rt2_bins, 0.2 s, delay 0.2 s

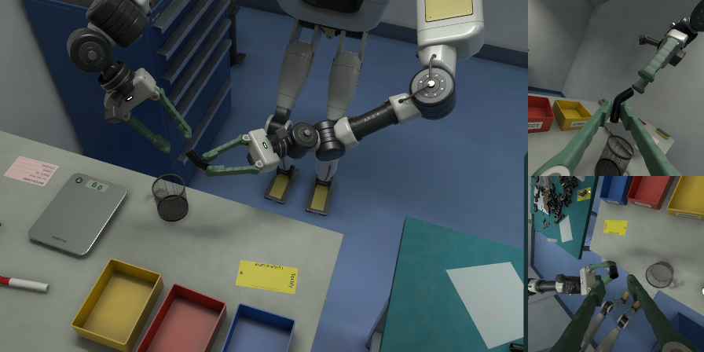R 778 -152 285, -8 55 -83, 47 -71 -52, 42. L 764 -84 209, 73 -66 17, -68 -69 24, 15. Camera 1388 244 1042, -60 -19 -78, -33 94 2

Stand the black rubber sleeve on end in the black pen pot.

0 128 128 128 128 128 128 169 128 127 128 128 128 128 228
